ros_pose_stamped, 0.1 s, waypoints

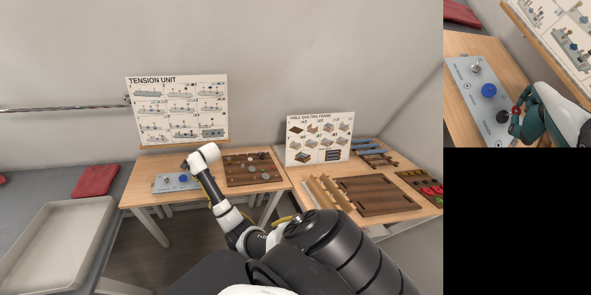R 525 -252 887, 0 0 -100, 100 -5 0, 9, tips 18 29 107, 18 63 108, 6 44 65, -10 42 58, -22 41 53. Base. Head -37 41. Camera 69 -54 1483, 59 -45 -67, -60 -80 1
pose: {position: {x: 0.5248, y: -0.2524, z: 0.8874}, orientation: {x: -0.723, y: -0.691, z: 0.000, w: 0.001}}
gripper: {position: 0.0091}
thumb: {thumb_x: 0.0177, thumb_y: 0.0294, thumb_z: 0.1073}
index: {index_x: 0.0179, index_y: 0.0626, index_z: 0.1077}
middle: {middle_x: 0.0063, middle_y: 0.0443, middle_z: 0.0646}
ring: {ring_x: -0.0097, ring_y: 0.0422, ring_z: 0.0577}
little: {little_x: -0.0215, little_y: 0.0410, little_z: 0.0525}
base: {forward: 0.0000, left: 0.0000, turn_left: 0.000}
head: {pan: -0.642, tilt: 0.719}

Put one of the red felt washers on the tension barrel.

pose: {position: {x: 0.5248, y: -0.2524, z: 0.8794}, orientation: {x: -0.720, y: -0.694, z: 0.000, w: 0.001}}
gripper: {position: 0.0000}
thumb: {thumb_x: 0.0171, thumb_y: 0.0313, thumb_z: 0.1060}
index: {index_x: 0.0187, index_y: 0.0582, index_z: 0.1056}
middle: {middle_x: 0.0063, middle_y: 0.0444, middle_z: 0.0646}
ring: {ring_x: -0.0098, ring_y: 0.0416, ring_z: 0.0574}
little: {little_x: -0.0213, little_y: 0.0410, little_z: 0.0525}
base: {forward: 0.0001, left: 0.0002, turn_left: 0.000}
head: {pan: -0.638, tilt: 0.720}
